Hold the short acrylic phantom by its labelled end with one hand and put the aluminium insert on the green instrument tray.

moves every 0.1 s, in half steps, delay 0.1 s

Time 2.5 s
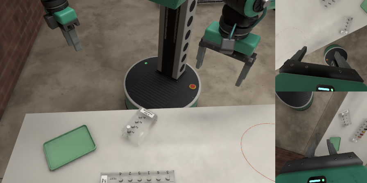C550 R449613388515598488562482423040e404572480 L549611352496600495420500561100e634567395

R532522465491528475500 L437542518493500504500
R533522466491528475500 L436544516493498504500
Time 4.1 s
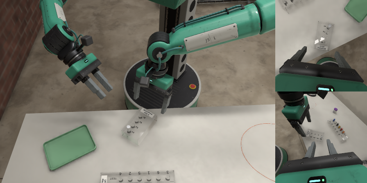C550 R474636358564559451465466413040e411609474 L506656362485597479418500558100e602570377

R524530475504516466500
R522530476505514463500
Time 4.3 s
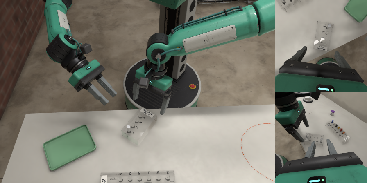C550 R477640355568552448456472415040e413615474 L505656361485597479418500558100e601571377

R522532478505514463500
R520532480506514465500 L499498503
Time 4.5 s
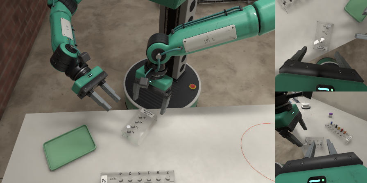C550 R479643352572543446448481417040e417622473 L505656361485597479418500558100e601571377

R518530481505510468500
R514528486505508471500
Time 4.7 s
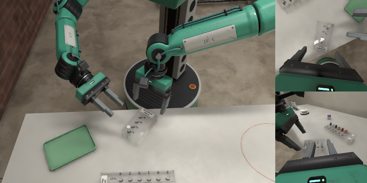C550 R481647349574535443443490419040e421628473 L505656361485597479418500558100e601571377

R512520492505506478500
R505510497501504487500
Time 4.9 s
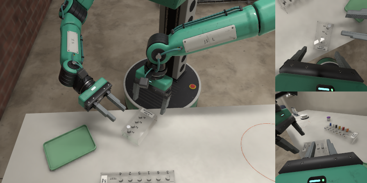C550 R483650347576529442440497420040e426633472 L505657361485597479418500558100e601571377

R502500499499502496500
hold
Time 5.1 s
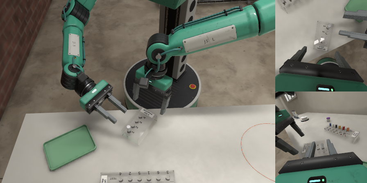C550 R483651347576526441439500421040e428635472 L505656361485597479418500558100e601571377

hold
hold
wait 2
